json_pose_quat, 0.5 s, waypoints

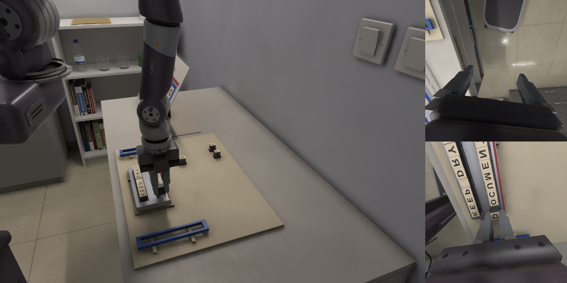R 42 -420 889, 0 1 -100, 27 -96 -1, 17. L 350 -16 1031, 0 0 -100, 0 100 0, 94. Base. Camera -559 -495 1381, 86 -8 -51, -9 -100 2
{"right": {"position": [0.042, -0.420, 0.889], "rotation": [0.004, -0.991, -0.134, 0.001], "gripper": 0.017}, "left": {"position": [0.350, -0.016, 1.031], "rotation": [0.001, 0.000, -1.000, -0.001], "gripper": 0.094}, "base": [0.000, 0.000, 0.000]}

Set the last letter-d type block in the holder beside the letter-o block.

{"right": {"position": [0.042, -0.420, 0.885], "rotation": [0.003, -0.991, -0.136, 0.001], "gripper": 0.012}, "left": {"position": [0.350, -0.017, 1.031]}, "base": [0.000, 0.000, 0.001]}
